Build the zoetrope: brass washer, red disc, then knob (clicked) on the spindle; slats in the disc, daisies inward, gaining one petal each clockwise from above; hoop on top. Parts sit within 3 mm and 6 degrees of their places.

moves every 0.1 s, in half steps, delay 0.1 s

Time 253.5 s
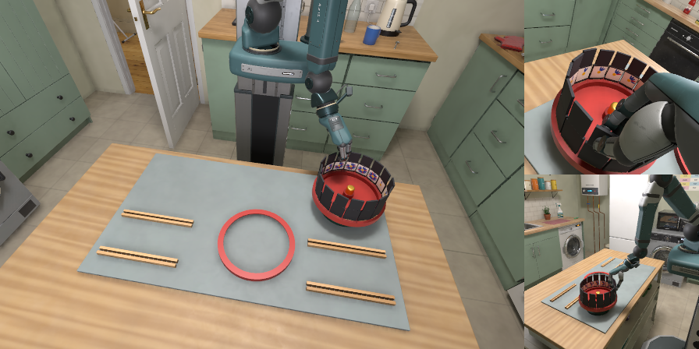C546 R569630398532595505517499401000t516537624i521552626m504552624e535496438

R500500500t500497500i500503500m500503500
Rt500495500i500505500m500505500
Rt500493500i500510500m500507501
Rt500497500i500508500m500506501
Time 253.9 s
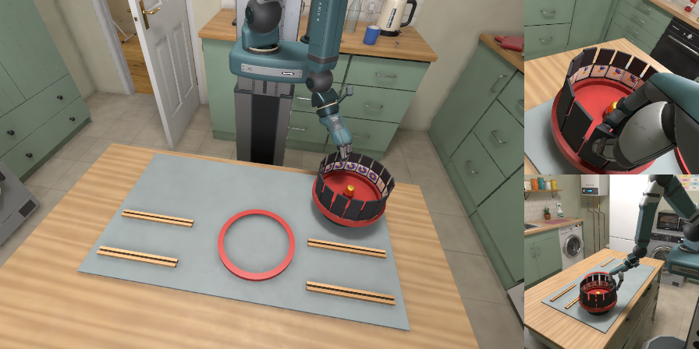C546 R569630398531595505517500401005t515535624i521555625m504555624e535495438

hold
Ri500501500
Rm500501500
hold
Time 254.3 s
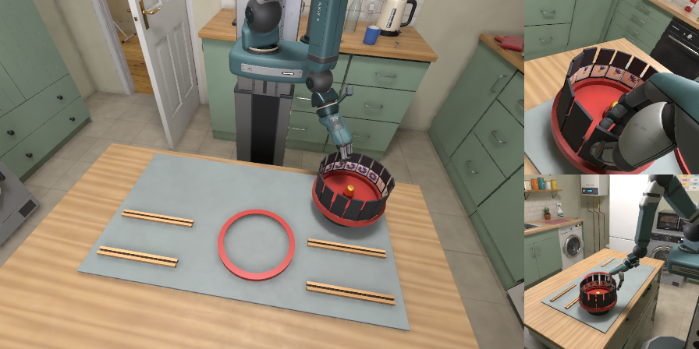C546 R569630398531595505517500401015t516531624i521562625m504561625e535495438

hold
R500482500
R498464498
R494452494500502502500
R485450482
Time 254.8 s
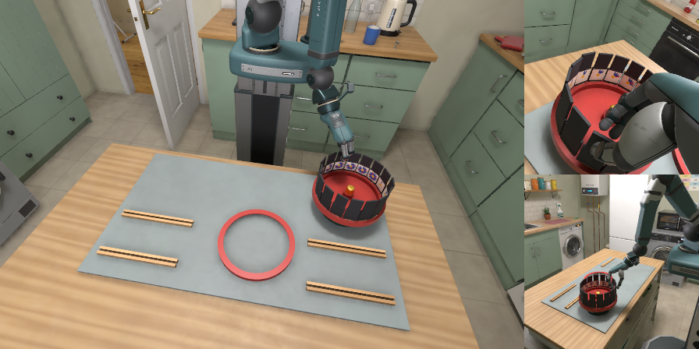C546 R569626398531595505517500401015t516531624i521562625m504562625e532490443

R469460459498506506500
R452472437498510508500t500494500i500506500m500506500
R439486422498512510500
R431498412498512510500
